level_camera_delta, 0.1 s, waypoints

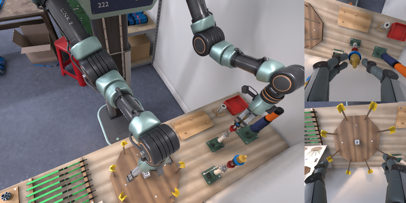R 47 595 134, 0 100 0, 90 0 45, 126, tips 0 -75 146, 12 74 147, -12 74 147. L 416 560 321, 0 100 0, 80 0 60, 32, tips 0 24 145, 12 -24 147, -12 -26 146. Base. Camera 1633, 7 82 56, 100 -9 0

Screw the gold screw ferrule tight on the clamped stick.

R500500499 L487470522482499490499t500503500i500498499m500500500 B500500500
